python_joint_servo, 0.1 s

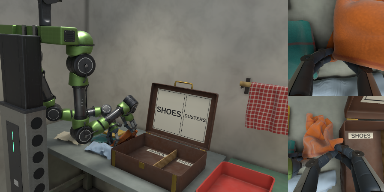R joints 18 -5 125 39 -108 76, 471 -275 923, 40 -11 -91, 5 -99 15, 0, tips 0 -4 144, 12 5 147, -12 2 145. L joints -37 12 84 38 -74 115, 439 -141 797, 1 -6 -100, -14 -99 6, 17, tips 0 17 145, 12 -15 146, -12 -19 145. Torso joints 637. Base. Camera -781 -1230 1532, 80 56 -23, 58 -81 5
right.servo_j([0.310, -0.093, 2.178, 0.687, -1.886, 1.322])
right.gripper.move(0.000)
right.move_thumb(0.000, -0.004, 0.144)
right.move_index(0.012, 0.005, 0.147)
right.move_middle(-0.012, 0.002, 0.145)
left.servo_j([-0.651, 0.207, 1.466, 0.659, -1.294, 2.012])
left.gripper.move(0.017)
left.move_thumb(0.000, 0.017, 0.145)
left.move_index(0.012, -0.015, 0.146)
left.move_middle(-0.012, -0.019, 0.145)
torso.move(0.637)
base.move(0.000, 0.000, 0.000)

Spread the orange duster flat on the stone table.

right.move_thumb(0.000, 0.006, 0.139)
right.move_index(0.012, -0.007, 0.142)
right.move_middle(-0.012, -0.005, 0.143)
left.servo_j([-0.651, 0.206, 1.462, 0.662, -1.290, 2.006])
left.move_thumb(0.000, 0.014, 0.145)
left.move_index(0.012, -0.014, 0.146)
left.move_middle(-0.012, -0.021, 0.146)
